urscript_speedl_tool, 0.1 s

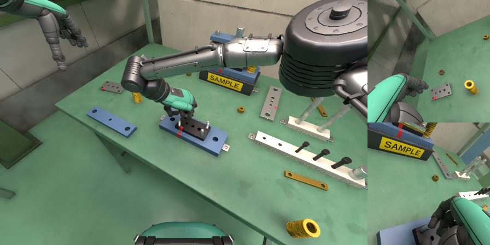R -8 398 347, 2 100 3, 97 -3 24, 7, tips 17 31 106, 18 63 107, 7 44 74, -10 41 66, -21 39 60. L -282 198 381, 0 100 -1, 0 -1 -100, 96, tips 15 12 123, 21 -106 124, 4 -106 125, -13 -107 122, -28 -104 102. Base. Head 0 44. Camera 460, 0 79 62, 100 0 0

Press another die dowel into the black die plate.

speedl(in_tool([-0.001, -0.003, 0.024, 0.00, 0.00, 0.00]), a=5) # right
rq_move(223) # right
set_thumb([0.000, 0.000, 0.000]) # right
set_index([0.000, 0.000, 0.000]) # right
set_middle([0.000, 0.000, 0.000]) # right
set_ring([0.000, 0.000, 0.000]) # right
set_little([0.000, 0.000, 0.000]) # right
speedl(in_tool([0.000, 0.000, 0.000, 0.00, 0.00, 0.00]), a=5) # left
rq_move(0) # left
set_thumb([0.000, 0.000, 0.000]) # left
set_index([0.000, 0.000, 0.000]) # left
set_middle([0.000, 0.000, 0.000]) # left
set_ring([0.000, 0.000, 0.000]) # left
set_little([0.000, 0.000, 0.000]) # left
set_base([0.000, 0.000, 0.00])
set_head([0.00, 0.00])
